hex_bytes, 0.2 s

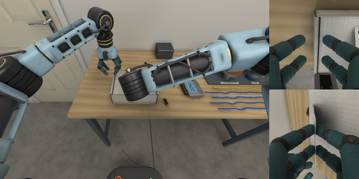R -1 348 364, 0 62 78, 0 78 -62, 0, tips 19 -4 131, 19 7 131, -19 7 130, -19 -4 131. L -116 356 421, 0 100 -1, 100 0 0, 24, tips 18 20 131, 19 -20 131, -19 -20 131, -19 20 131. Base. Head 0 50. Camera 497, 0 77 64, 100 0 0

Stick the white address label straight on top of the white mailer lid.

7FF8B78337888027FFFFF800800800800800800800800800800800800803A1383B800800800C96800800800800800800800800800800800800800800800800800
